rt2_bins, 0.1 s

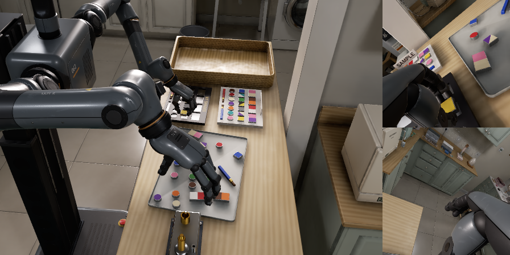R 502 -485 451, 0 0 -100, 94 -35 0, 96, tips 17 -13 122, 29 106 123, 6 107 125, -18 107 121. L 432 286 44, -1 -3 -100, -100 7 1, 24, tips 17 -27 123, 25 -67 124, 6 -68 124, -13 -42 58. Base. Camera 534 -1025 1033, -4 77 -63, 100 7 2

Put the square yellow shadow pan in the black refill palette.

0 128 128 128 128 128 128 0 128 128 128 128 128 128 128 128 128 128 128 128 128 128 127 128 128 128 229 128 128 128 128 128 128 128 128 128 128 128 128 128 128 128
